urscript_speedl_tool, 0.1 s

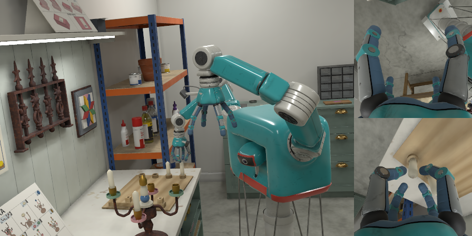R -36 658 2103, -1 100 0, -95 -1 31, 35, tips 0 -24 123, 24 0 123, 0 24 123, -24 0 123. L 83 284 1197, 0 100 0, -32 0 95, 126, tips 0 73 123, 73 0 123, 0 -73 123, -73 0 123. Base. Camera 774, -2 20 98, 100 9 0

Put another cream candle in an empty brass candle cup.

speedl(in_tool([-0.006, -0.001, 0.100, 0.00, 0.00, 0.00]), a=5) # right
rq_move(218) # right
set_thumb([0.000, 0.080, 0.000]) # right
set_index([-0.080, 0.000, 0.000]) # right
set_middle([0.000, -0.080, 0.000]) # right
set_ring([0.080, 0.000, 0.000]) # right
speedl(in_tool([0.000, 0.000, 0.000, 0.00, 0.00, 0.00]), a=5) # left
rq_move(0) # left
set_thumb([0.000, 0.000, 0.000]) # left
set_index([0.000, 0.000, 0.000]) # left
set_middle([0.000, 0.000, 0.000]) # left
set_ring([0.000, 0.000, 0.000]) # left
set_base([-0.003, 0.000, 0.00])
